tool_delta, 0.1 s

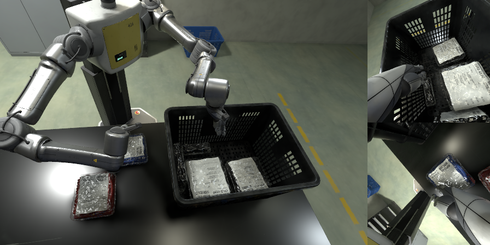R -210 683 515, -37 5 93, 11 99 -1, 40, tips 30 104 101, 29 155 104, 5 165 110, -19 156 105. L 171 654 424, -41 86 -30, -77 -50 -38, 38, tips 30 -104 101, 28 -152 109, 5 -165 110, -19 -157 105. Camera 923, 9 80 59, 99 -12 0

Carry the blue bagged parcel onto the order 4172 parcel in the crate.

R500500499500500500501t500500500i500500500m500501499r500501499 L474492499499499500499t500500500i500498497r500500499
